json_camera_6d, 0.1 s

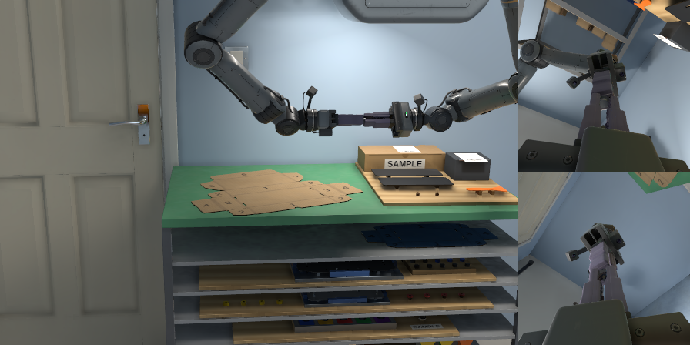R 317 -153 1888, -100 2 -7, 5 91 -41, 9. L 288 -153 1886, 100 -2 7, -7 4 100, 12. Base. Camera 1442, 0 -97 -25
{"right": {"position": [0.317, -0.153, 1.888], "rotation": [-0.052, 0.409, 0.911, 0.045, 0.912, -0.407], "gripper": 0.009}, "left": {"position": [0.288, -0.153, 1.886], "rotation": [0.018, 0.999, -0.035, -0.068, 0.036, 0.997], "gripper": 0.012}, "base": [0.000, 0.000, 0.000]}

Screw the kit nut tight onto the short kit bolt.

{"right": {"position": [0.317, -0.154, 1.889], "rotation": [-0.040, 0.604, 0.796, 0.045, 0.797, -0.602], "gripper": 0.007}, "left": {"position": [0.288, -0.151, 1.885], "rotation": [0.000, 0.974, 0.225, -0.062, -0.224, 0.973], "gripper": 0.009}, "base": [0.000, 0.000, 0.000]}
